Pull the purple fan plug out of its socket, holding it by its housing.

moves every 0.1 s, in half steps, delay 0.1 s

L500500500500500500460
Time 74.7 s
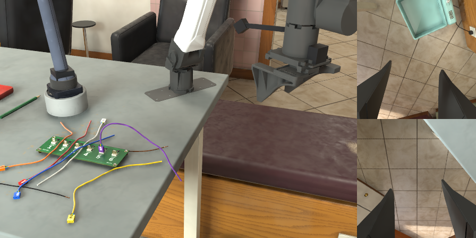C529 R417582348499600502584499554075 L541582428499600500584501554075

L482500502494508500460
L453502506484520497460
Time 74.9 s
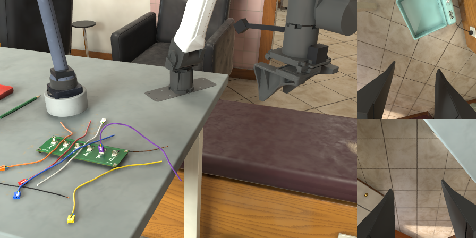C529 R417582348499600502584499554075 L541582428499600500584501554053

L419502512475532496500
L394502513471540496500
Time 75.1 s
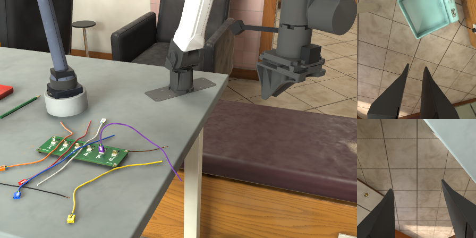C529 R417582348499600502584499554075 L537583429499600496587502549024

L381504513469542496500
L376510517469542496500
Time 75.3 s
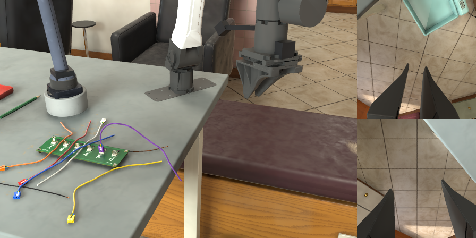C529 R417582348499600502584499554075 L528583429500599487592505538024

L373514519471542496500
L371516519471542496500
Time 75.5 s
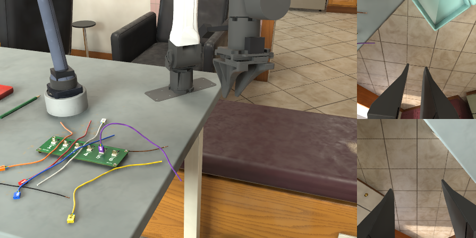C529 R417582348499600502584499554075 L518584430499598478596507527024

L369518516471542498500
L368518512471540498500
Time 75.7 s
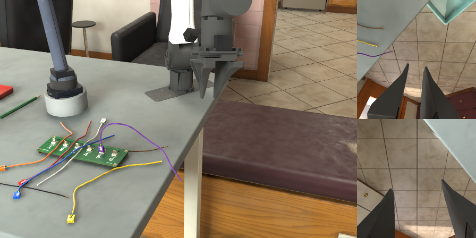C529 R417582348499600502584499554075 L507586431497596470599507513024

L371518509471540498500
L374518503471538496500
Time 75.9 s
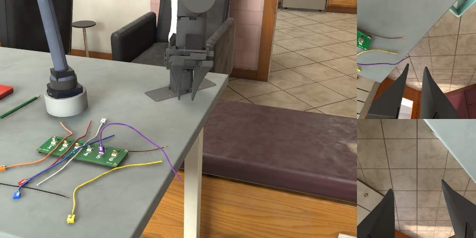C529 R417582348499600502584499554075 L496587432494593463600507500024

L375524501469538496500
L373528497469538496500
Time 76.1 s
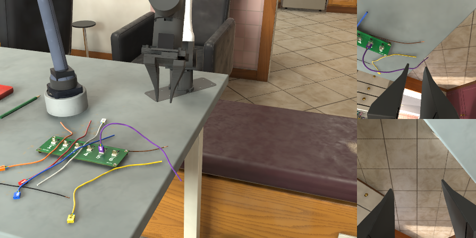C529 R417582348499600502584499554075 L485588432490589456599505488024

L380534493475534496500
L392536484482524498500
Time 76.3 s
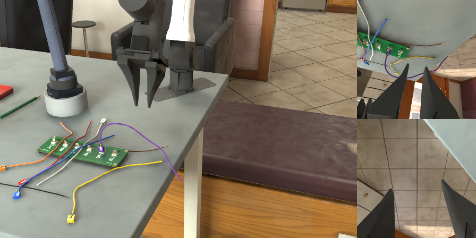C529 R417582348499600502584499554075 L474591431485585450597503476024

L415536478489514500500
L442538476
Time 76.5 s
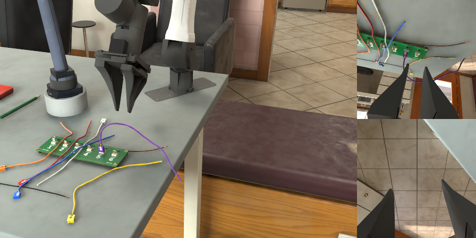C529 R417582348499600502584499554075 L465593429482582446595501469024

L469532484
L486522490
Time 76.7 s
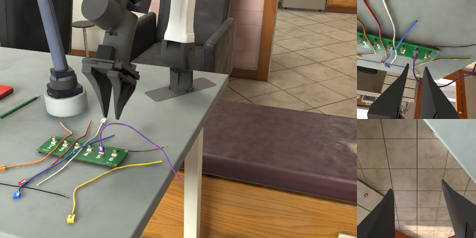C529 R417582348499600502584499554075 L461596427481581445595501467024

hold
hold
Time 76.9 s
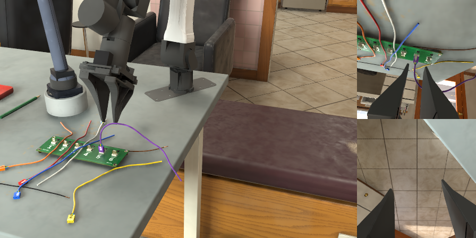C529 R417582348499600502584499554075 L460597427481582446595500467024

L498504494
L494514479499502498500
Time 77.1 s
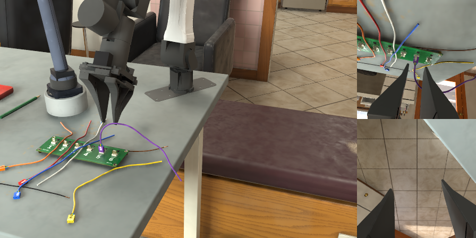C529 R417582348499600502584499554075 L460597427481582446595500467024

L490526461499504498500
L486532450499506498500
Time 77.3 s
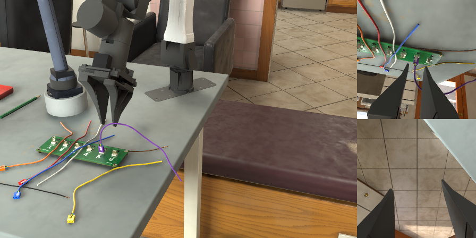C529 R417582348499600502584499554075 L460599426481582447594500467024

L485528446
L486520450498504501500
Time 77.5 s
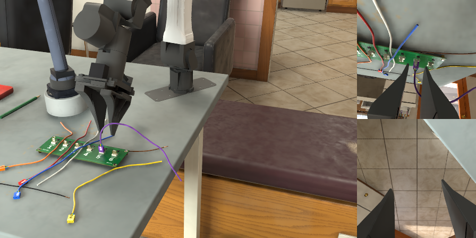C529 R417582348499600502584499554075 L459602422481583448594499466024

L487516458
L490512465
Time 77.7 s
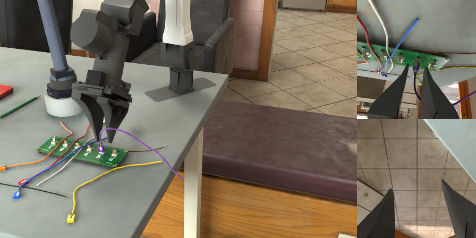C529 R417582348499600502584499554075 L458604419481583447594499465024

L491510476
hold
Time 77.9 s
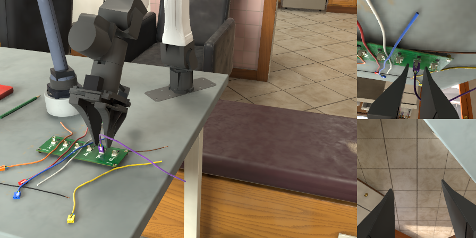C529 R417582348499600502584499554075 L457605417481583448594499465024

L495500487
hold
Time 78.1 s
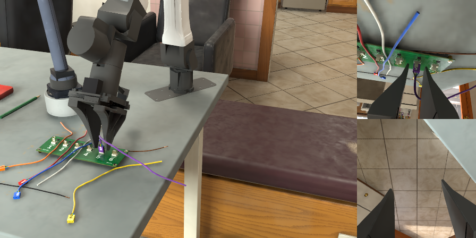C529 R417582348499600502584499554075 L457606416481583448594499465024

hold
L494498489497502503483
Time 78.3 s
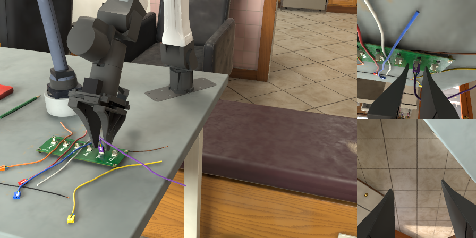C529 R417582348499600502584499554075 L457606416481583448594499465024

hold
hold
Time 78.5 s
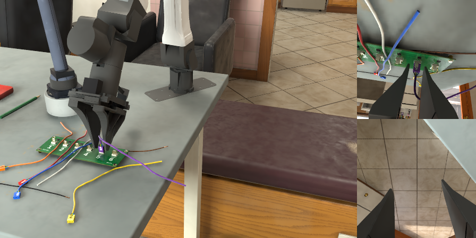C529 R417582348499600502584499554075 L457606416481583447594499465011

hold
L497498492
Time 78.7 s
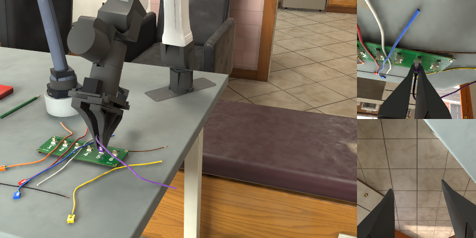C529 R417582348499600502584499554075 L457606416480583447594500465009

L497490492498500501497
L497480492
L497472492
L497464492
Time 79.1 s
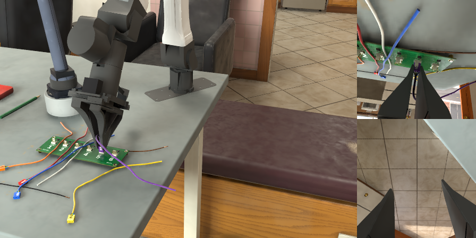C529 R417582348499600502584499554075 L457606416481583447594499465009

L495456493
L495450493
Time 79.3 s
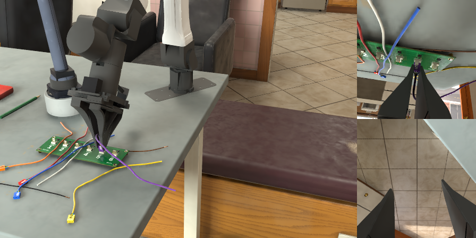C529 R417582348499600502584499554075 L457605416481583448593499464009

L498446494
L501454496
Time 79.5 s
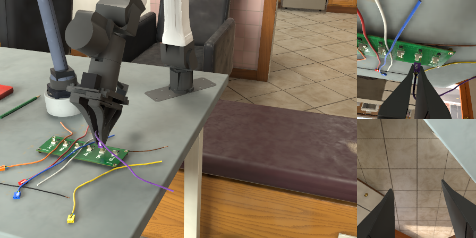C529 R417582348499600502584499554075 L456602415481583448593499464009

L500468500
hold
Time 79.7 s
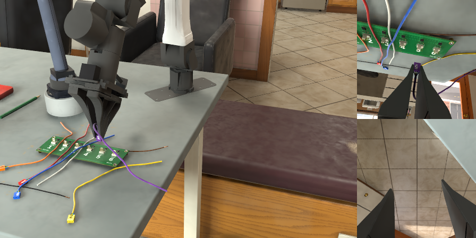C529 R417582348499600502584499554075 L457598415480583447593500465009

hold
hold
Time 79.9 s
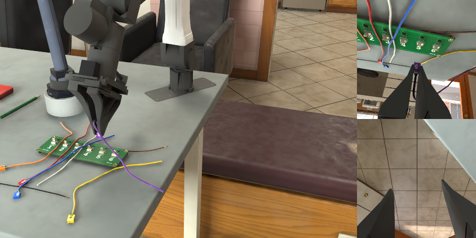C529 R417582348499600502584499554075 L457597415481583448593499464009

L508492516
L519500536
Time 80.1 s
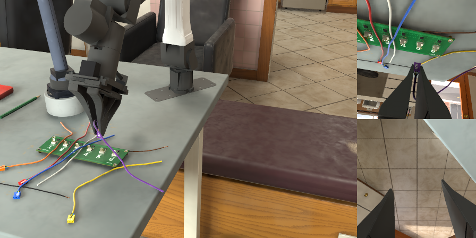C529 R417582348499600502584499554075 L457597416481583448593499464009

L529514557
L530530566
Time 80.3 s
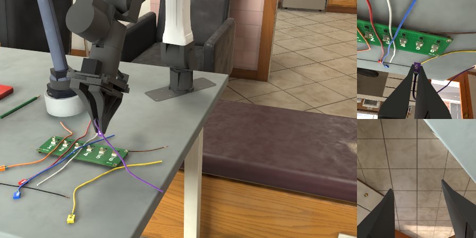C529 R417582348499600502584499554075 L458597417480582447593500464009

L528544560
L520552548
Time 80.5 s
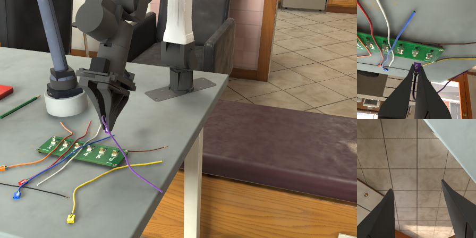C529 R417582348499600502584499554075 L460599423480582447593499464009

L512548532
L507538519
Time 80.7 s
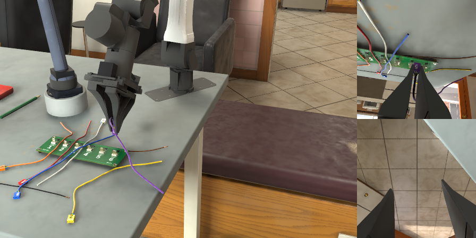C529 R417582348499600502584499554075 L462604427480583448593499464009

L503526508
L499518503
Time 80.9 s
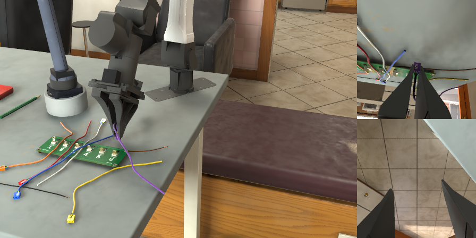C529 R417582348499600502584499554075 L463607429480583448593499464009

L498512501
L499510503
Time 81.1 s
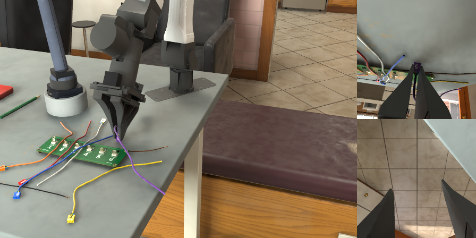C529 R417582348499600502584499554075 L463609430480582447593500464009

hold
hold
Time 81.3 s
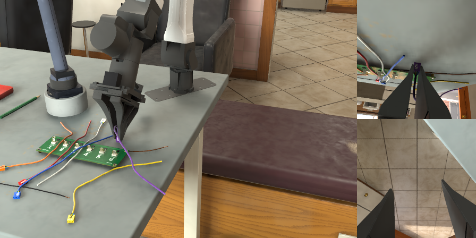C529 R417582348499600502584499554075 L463609429480582446593499464009

L500500500500500500500
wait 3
L500500500500500500519
hold
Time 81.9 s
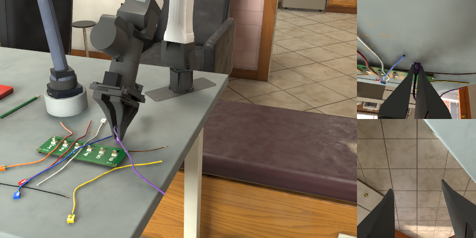C529 R417582348499600502584499554075 L463609429480582447593499464009

hold
hold
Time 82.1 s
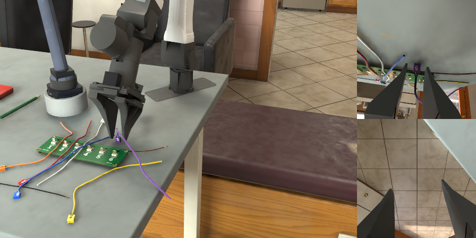C529 R417582348499600502584499554075 L463609429480582447593499464028

L499496504
L502482512500498500500
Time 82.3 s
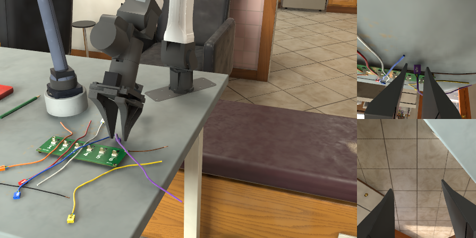C529 R417582348499600502584499554075 L463609429480582447593499464028

L509460524
L513432542
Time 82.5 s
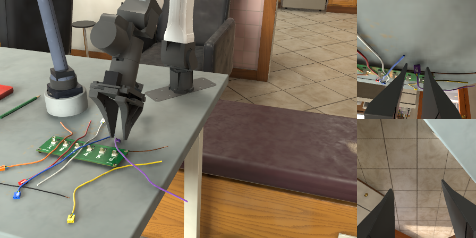C529 R417582348499600502584499554075 L464608430480582447593499465028

L517412551
L518402555
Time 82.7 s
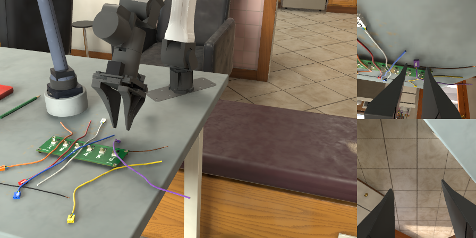C529 R417582348499600502584499554075 L465603434481583447594499465028

L518414549
L512444534
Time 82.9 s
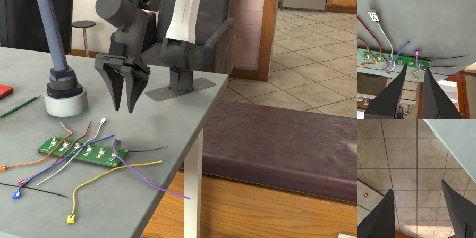C529 R417582348499600502584499554075 L466594439480582447593500464028

hold
hold
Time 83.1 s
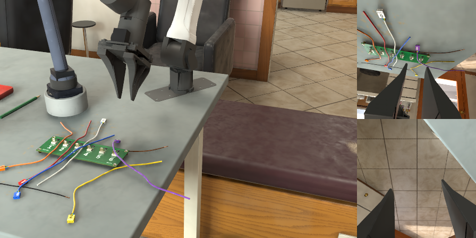C529 R417582348499600502584499554075 L467591442480582447593500464028

hold
hold
